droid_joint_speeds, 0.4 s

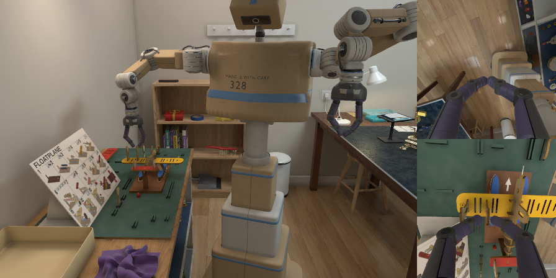R joints 88 119 -112 113 -68 -6 -25, 81 -569 170, -1 4 -100, -30 95 4, 13, tips 0 -15 146, 0 14 146. L joints 131 45 -115 114 -83 27 -116, 347 320 393, 0 0 -100, 0 -100 0, 0, tips 0 9 145, 0 -5 146. Torso joints 610. Base. Camera 1321 240 667, -90 -32 -31, -33 94 -1

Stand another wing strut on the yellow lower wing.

[0.06, -0.36, 0.07, -0.02, -0.10, 0.02, 0.36, 0.90, 0.000, 0.000, 0.000, 0.000, 0.000, 0.000, 0.00, -0.01, 0.00, -0.01, 0.00, 0.00, -0.01, 1.00, 0.000, 0.000, 0.000, 0.000, 0.000, 0.000, -0.001, 0.000, 0.000, 0.000]
